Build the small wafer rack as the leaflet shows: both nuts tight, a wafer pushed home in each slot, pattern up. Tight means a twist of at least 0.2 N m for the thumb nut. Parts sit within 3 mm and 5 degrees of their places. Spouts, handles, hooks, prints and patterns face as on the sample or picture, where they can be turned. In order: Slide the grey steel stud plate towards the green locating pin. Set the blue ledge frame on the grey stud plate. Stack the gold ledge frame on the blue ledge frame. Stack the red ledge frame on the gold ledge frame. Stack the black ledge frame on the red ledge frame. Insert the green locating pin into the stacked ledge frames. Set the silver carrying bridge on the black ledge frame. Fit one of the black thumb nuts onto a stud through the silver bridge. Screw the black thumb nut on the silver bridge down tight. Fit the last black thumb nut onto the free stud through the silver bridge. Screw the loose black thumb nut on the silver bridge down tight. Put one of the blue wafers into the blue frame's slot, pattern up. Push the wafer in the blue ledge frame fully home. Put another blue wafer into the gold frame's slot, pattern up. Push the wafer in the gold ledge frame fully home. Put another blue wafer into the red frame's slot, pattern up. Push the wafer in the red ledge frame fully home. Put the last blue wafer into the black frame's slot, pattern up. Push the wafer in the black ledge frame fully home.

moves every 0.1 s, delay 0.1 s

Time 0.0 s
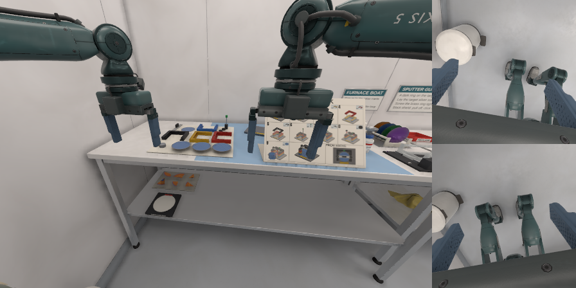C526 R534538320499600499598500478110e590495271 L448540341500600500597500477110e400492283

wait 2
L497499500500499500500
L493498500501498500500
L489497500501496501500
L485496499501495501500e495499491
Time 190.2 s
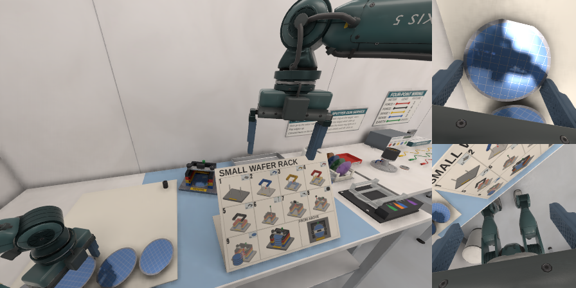C526 R534539320499600499598500478110e590494271 L407622303493600502515499599098e367539249

L529491530499520499500
L539497540499526499500
L543498544500528499500
L544498544500529499500
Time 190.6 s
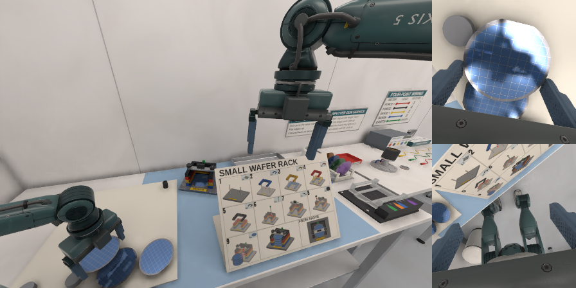C526 R534539320500600499598500478110e590494270 L423619319495600503548500588098e370546269

L543498544501529499500
L543498544501529500500
L543498544501529500500e531511550
L543498544501529500500e533505546
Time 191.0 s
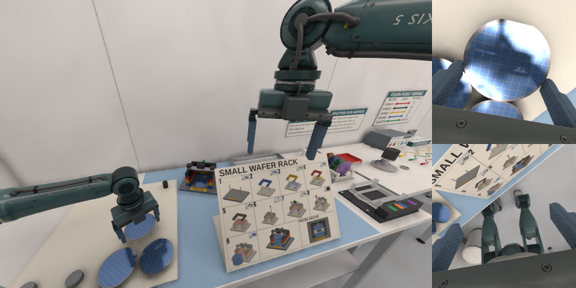C526 R534538320500600499598500478110e590494271 L442618338497600505581499558098e382553293

L543497544501529500500
L543497543501529500500
L543498543502529500500
L542498543502528500500
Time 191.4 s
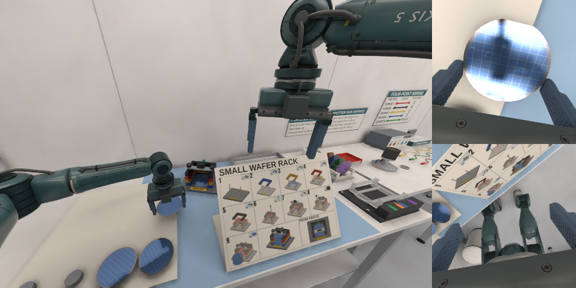C526 R534538320500600499598500478110e590494270 L461617356500600506598499518098e400555310

L541498542502527500500
L535501535502523500500
L524507525502517500500
L512508514501509500500
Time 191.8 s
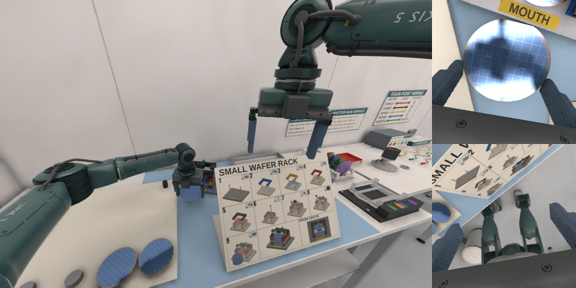C526 R534538320500600499598500478110e589494270 L475617370502600508599499487098e414556318

L504505505
hold
L500500500501500500500
hold
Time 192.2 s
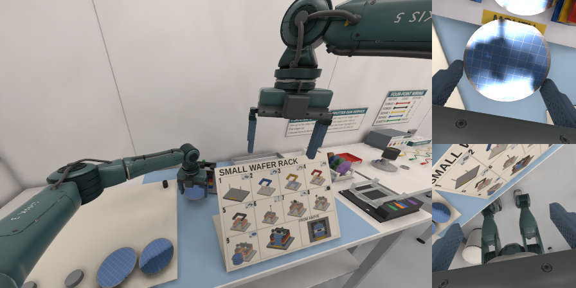C526 R534538320500600499598500478110e590494271 L477619373502600508598500482098e419557320

hold
L501501510
L502502520
L503503523e520498507
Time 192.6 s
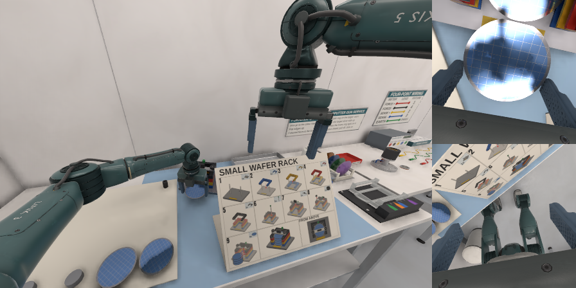C526 R534538320499600499598500478110e590494271 L477619377502600509598500481098e422557321

L504502522
L504501519
L503501517
L502500515500500500500
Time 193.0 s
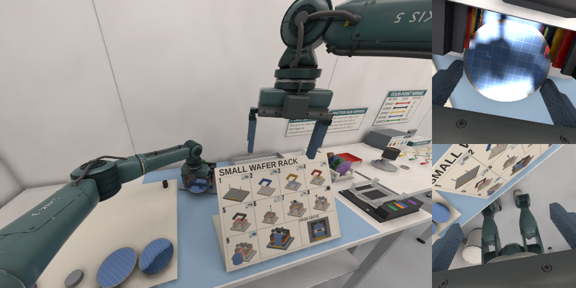C526 R534538320500600499598500478110e590494271 L479620385502600509598500482098e431557323

L502500512
L501500507
hold
hold
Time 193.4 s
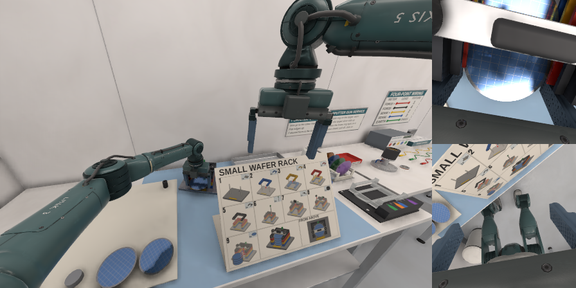C526 R534538320499600499598500478110e590494271 L479620389502600508598500481098e435557324

hold
L500500501500499500507
hold
hold
hold
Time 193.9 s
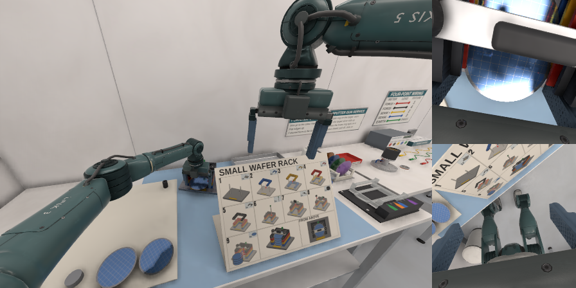C526 R534538320499600499598500478110e590494271 L479620389502600508598500482105e435557324

L498500494
L495500482500500500500
L486500475499500500500
L475500476
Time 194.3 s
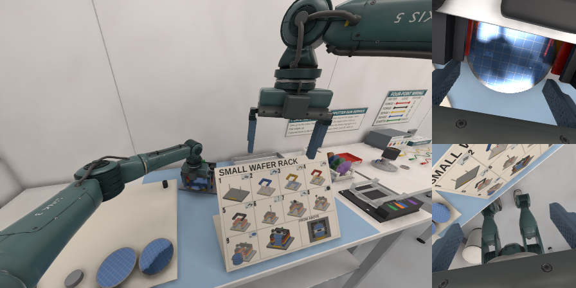C526 R534538320499600499598500478110e590494271 L477620383502600508598500482105e427557322

L468501483e464497489
L468501493
L476500503
L488500511
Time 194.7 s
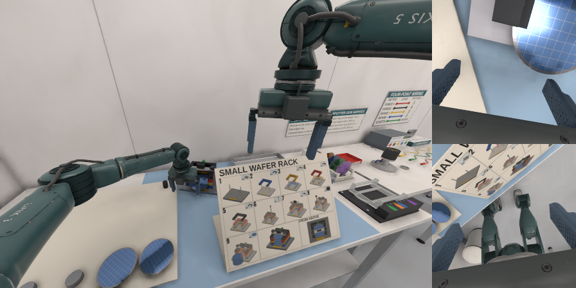C526 R534538320500600499598500478110e590494271 L464620379502600508598499482105e415557318

L498500517
L502500519
L503499519
L503499518
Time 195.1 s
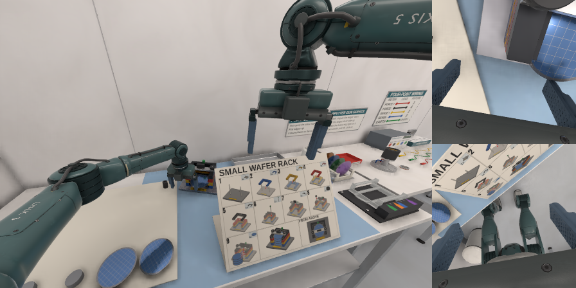C526 R534538320499600499598500478110e590494271 L464621386502600507598499481105e421557321

L503499515
L502500512
L501500508
hold
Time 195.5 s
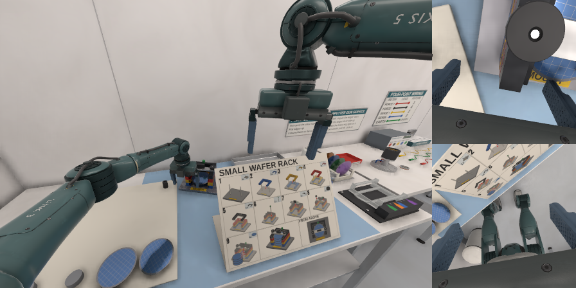C526 R534538320500600499598500478110e590494271 L465620391502600507598499481105e427557322

hold
hold
L497500490500502500500
L494500478500507500500
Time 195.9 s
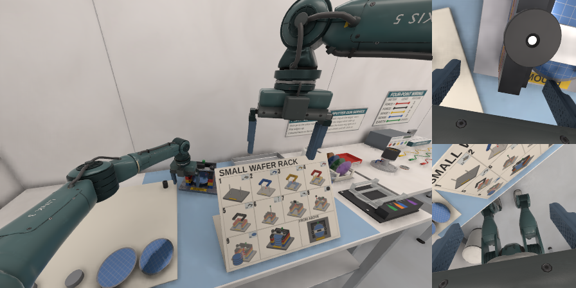C526 R534538320499600499598500478110e590494270 L464620389502600507598500480105e425557322

L489500469499521502500e465497488
L487498466499535503500e465494487
L486497465498544503500e466493485
L484497463498548503500
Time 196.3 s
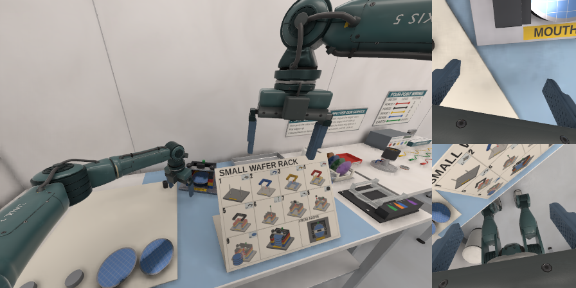C526 R534538320499600499598500478110e590494271 L459619375501600506579503439105e410555316

L483496463498550502500
L484497463498550502500
L484497463497549502500
L484497463497549502500
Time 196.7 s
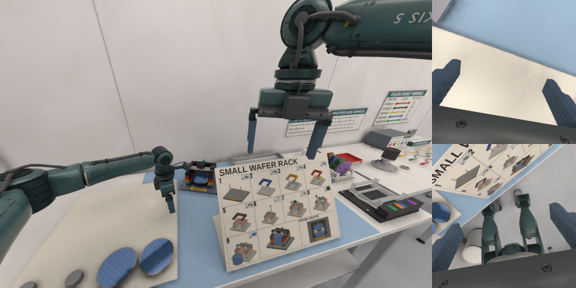C526 R534538320499600499598500478110e590494271 L452618359501600503516503401105e396553308

L484497463498549502500e477492480
L484497463498550501500
L484496463497550501500
L484497463497549501500
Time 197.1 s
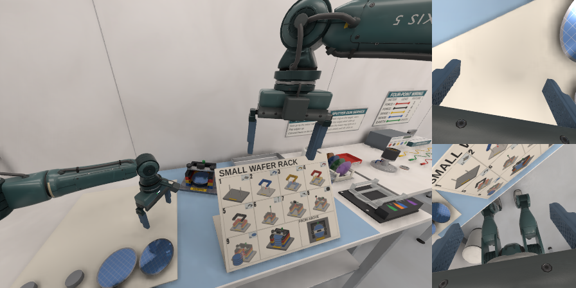C526 R534539320499600499598500478110e590494271 L445617343499600500445500417105e386551298

L484496464497549500500
L484496463496550499500
L484497463496550499500
L484497463497549499500
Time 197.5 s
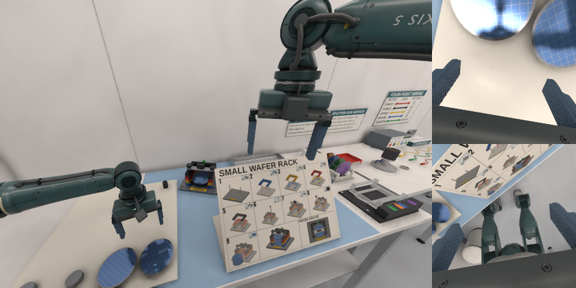C526 R534539320499600499598500478110e590494271 L438615327499600497403498477105e378549287

L485496465497548499500
L486498467497545498500
L489505476497533498500
L493511486498520499500
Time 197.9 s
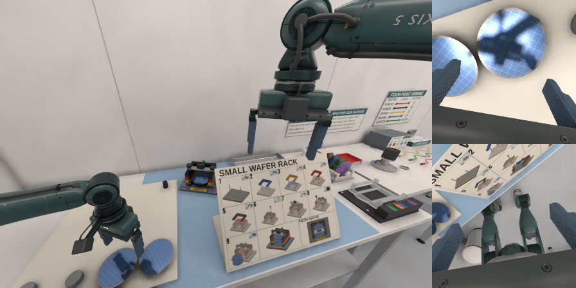C526 R534539320499600499598500478110e590494271 L432614314498600495406500534105e373547277

L497509494499509500500
L500504498
L500500500500500500500
L500500500
L500501500
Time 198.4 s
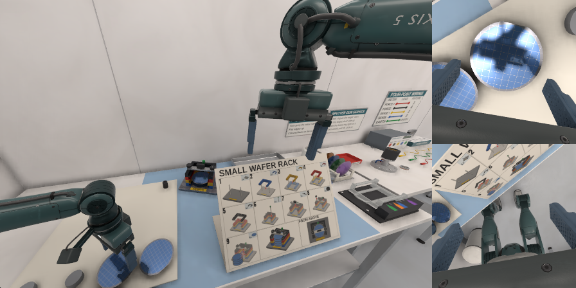C526 R534539320499600499598500478110e590494271 L431617312498600494411501546105e372547274

L500509498
L500516496
L500517497
L500514500
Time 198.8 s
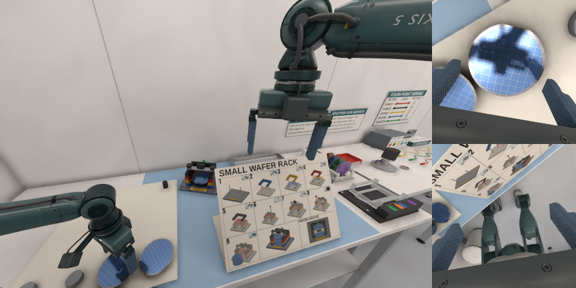C526 R534539320499600499598500478110e590494271 L431622311498600494411501546105e372548274

L501508502
L501502504
L501500503
hold
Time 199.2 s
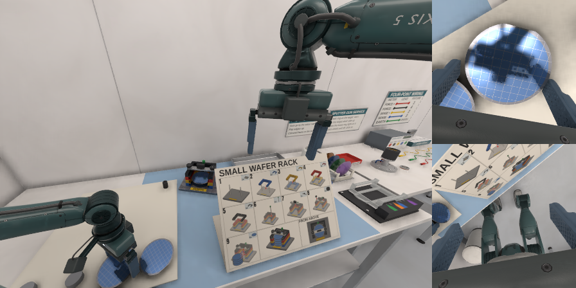C526 R534539320499600499598500478110e590494271 L431625312498600494411501546105e372549276

hold
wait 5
L500500500500500500497
hold
hold
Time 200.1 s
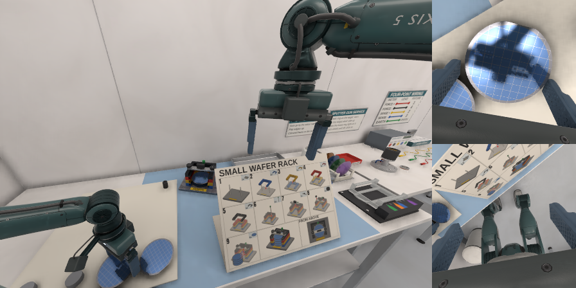C526 R534539320499600499598500478110e590494271 L431625312498600494411501546102e372549276

L500500500500500500497
hold
L500500500500500500497
hold
L500500500500500500497
L500493500500499500497
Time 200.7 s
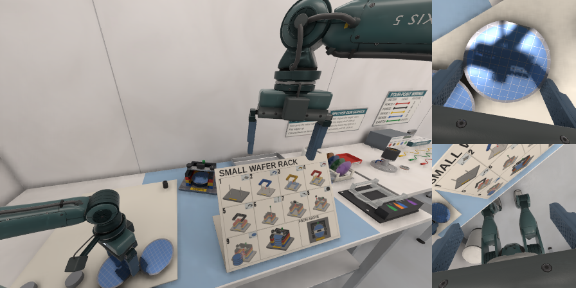C526 R534539320499600499598500478110e590494271 L431625312498600494411501546098e372549276

L501480500500499500497
L505474507501489501500
L513480518502471502497
L519488527503458502500e512502529
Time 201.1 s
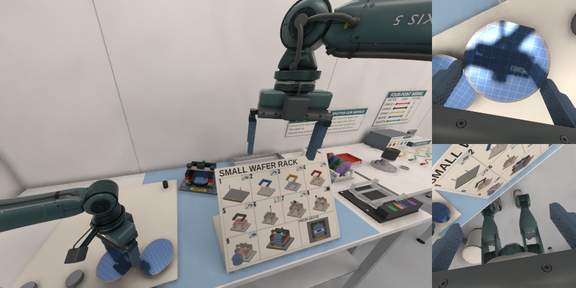C526 R534539320500600499598500478110e590494271 L434616316498600495404499526098e373548278

L522495530503453501500e516502532
L522498531503451501500e517503531
L522499530503450501500e519505530
L522498530503450501500e519503528
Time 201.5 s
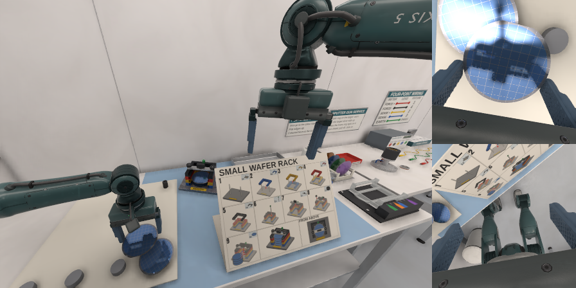C526 R534538320499600499598500478110e590494271 L442614327498600497407498464098e379549288

L523499530503451500500
L523499531504451499500
L522499531504451499500
L522498530503451499500
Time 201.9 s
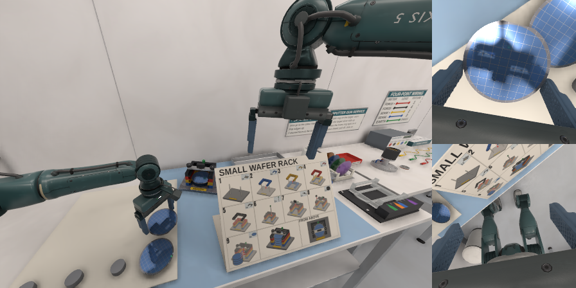C526 R534538320500600499598500478110e590494270 L452613340499600501455501411098e388550300

L522498530502450498500e523501521
L522498530502450498500
L522499531503451498500
L523499531503451497500
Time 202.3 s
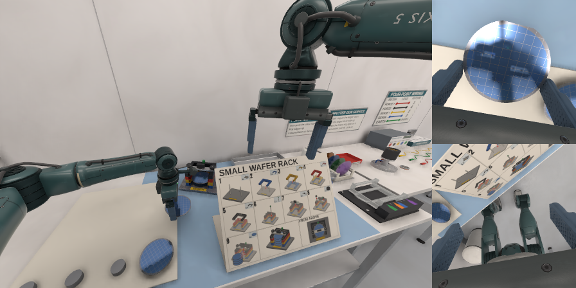C526 R534538320500600499598500478110e590494271 L463613355500600504536504407098e401552311

L522499530502451497500
L522498529502451497500e527501515
L521498529502453496500e526500513
L518501525502460496500e524502511
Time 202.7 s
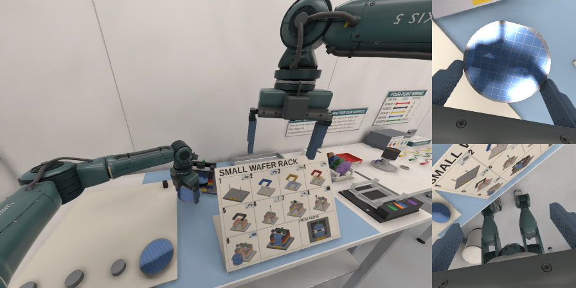C526 R534538320500600499598500478110e590494271 L473612368501600507589502455098e413553318

L513507517502471497500
L507508510501483499500
hold
L501500501
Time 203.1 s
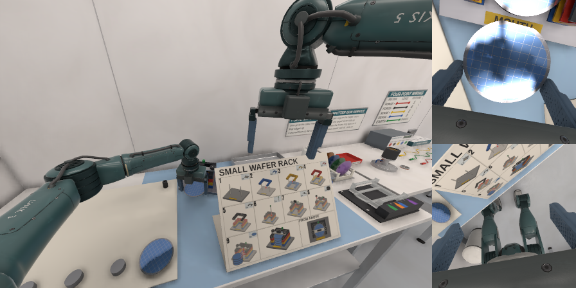C526 R534538320499600499598500478110e590494270 L477614373501600508598500482098e419555320

hold
L500500500501500500500
hold
hold
L501501509
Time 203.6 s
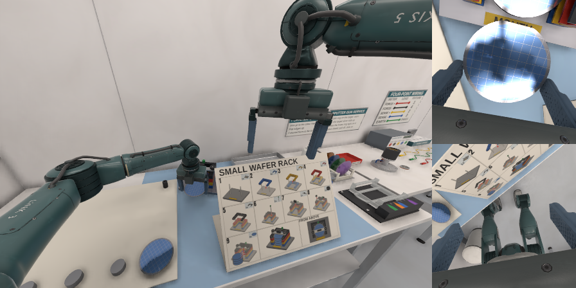C526 R534538320499600499598500478110e590494271 L477614373501600509598500482098e419555320

L503501519499500499500
L504501523
L504501521500499500500
L503501519
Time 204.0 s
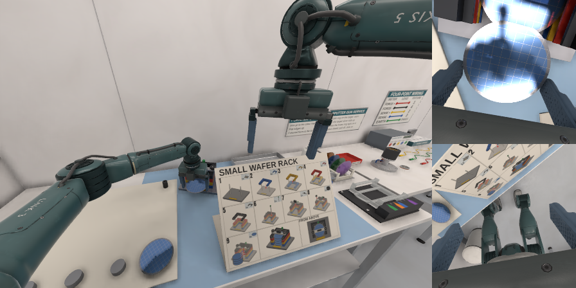C526 R534538320500600499598500478110e590494270 L478615380502600508598499483098e426555322

L503501517
L503501515
L502500512
L501500507
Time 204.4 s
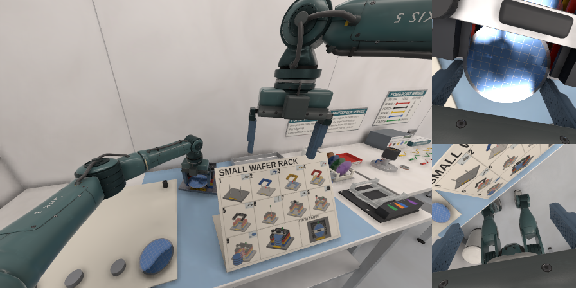C526 R534538320500600499598500478110e590494270 L479615387502600508599500483098e434555324

hold
hold
hold
L500500501500500500507
hold
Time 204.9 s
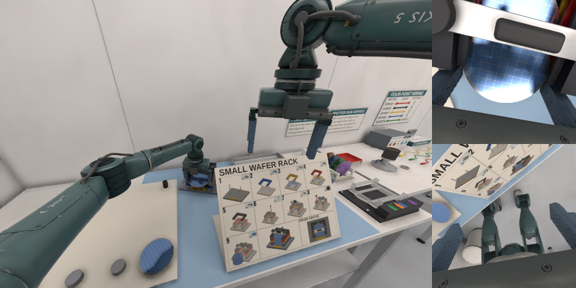C526 R534538320499600499598500478110e590494271 L480615388502600508599500483098e435555324

hold
hold
L499500495
L497500484500501500500
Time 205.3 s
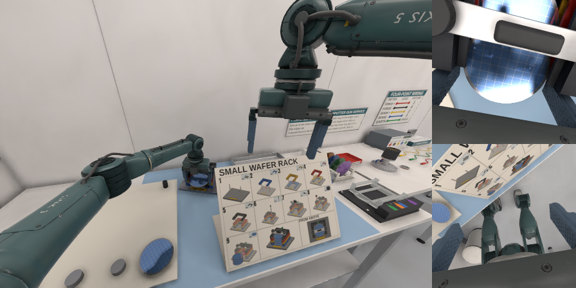C526 R534538320499600499598500478110e590494271 L480615388502600508599500483105e434555324

L489500477e470499494
L480499476e465497492
L474500481499500500500
L471500489
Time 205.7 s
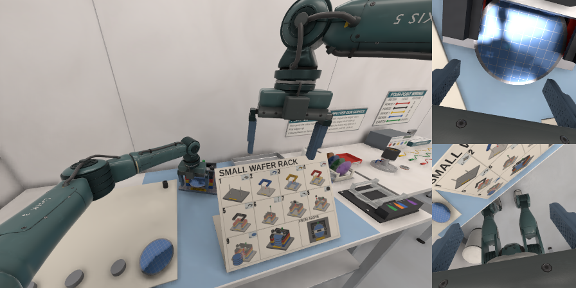C526 R534538320499600499598500478110e590494271 L474615379502600508598500482105e419555320

L474500497
L481500505
L490501511
L498501515
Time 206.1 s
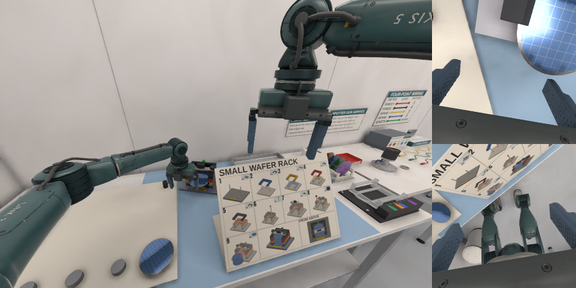C526 R534538320499600499598500478110e590494271 L464615379502600508598500482105e414555318

L502500517
L503499518
L503499517
L503499515
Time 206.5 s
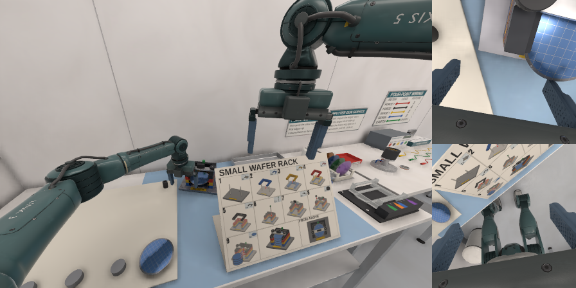C526 R534538320500600499598500478110e590494271 L464616386502600507598500481105e422555321

L502499513
L502499511
L501499508
L501499505
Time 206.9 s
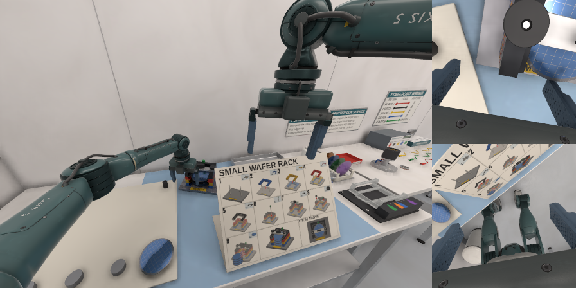C526 R534538320500600499598500478110e590494271 L465616390502600507598500481105e426555322

hold
hold
L500500503
hold
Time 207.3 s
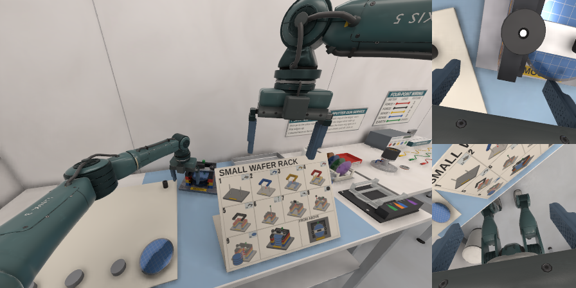C526 R534538320499600499598500478110e590494271 L465616391501600507598500481105e427555322

hold
L500499502
hold
hold
L498500491500501500500
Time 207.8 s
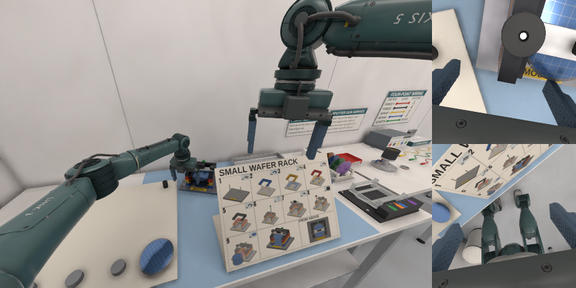C526 R534538320499600499598500478110e590494271 L465616391501600507598500481105e427555322

L496500478500505500500
L494500466499517501500e464498487
L493499459499531501500e463496486
L492498454498541501500e462495483
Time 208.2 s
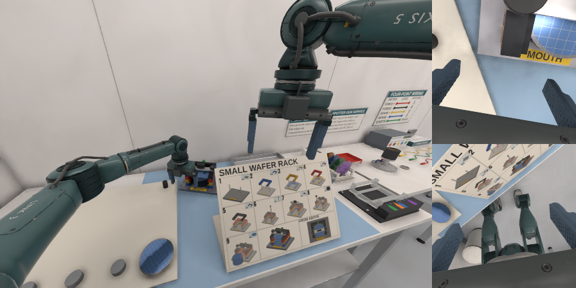C526 R534538320499600499598500478110e590494271 L464616382502600507595500470105e417555319

L491499450498547501500
L491498448498549501500
L492498448498549501500
L492498448498549500500
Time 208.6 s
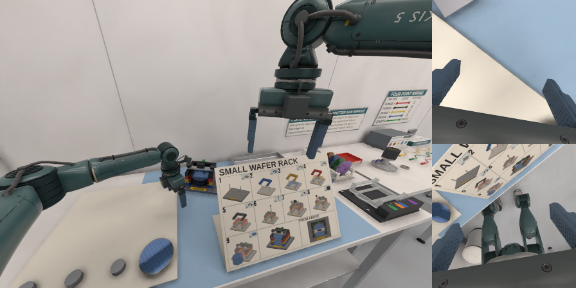C526 R534538320499600499598500478110e590494271 L459614359503600503549501413105e398553309

L491499448498550499500
L491499448498550499500e474494476
L491498448499550499500e478493477
L492498450499548499500e479494477
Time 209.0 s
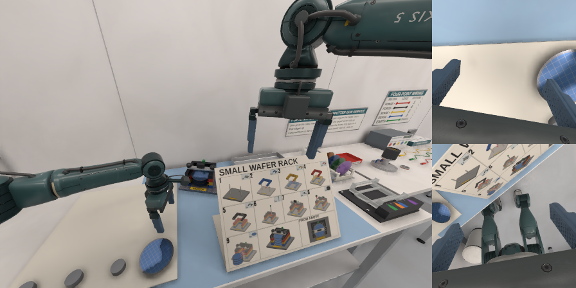C526 R534538320499600499598500478110e590494271 L455614336505600499478500403105e387552299

L492500454499543498500
L495506468499531498500
L497512481499519499500
L499509492499508500500
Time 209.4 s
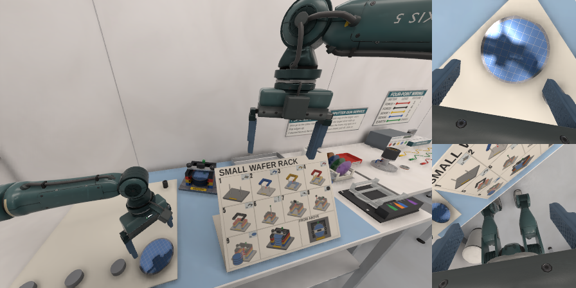C526 R534538320499600499598500478110e590494271 L453615320506600496430501429105e381551292

hold
L500500500
hold
L500502500
L500509501
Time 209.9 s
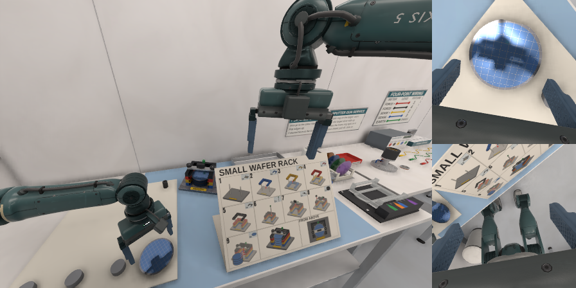C526 R534538320499600499598500478110e590494271 L452617318505600495427501432105e381551292

L500516501
L500518500
L500515500
L500508500
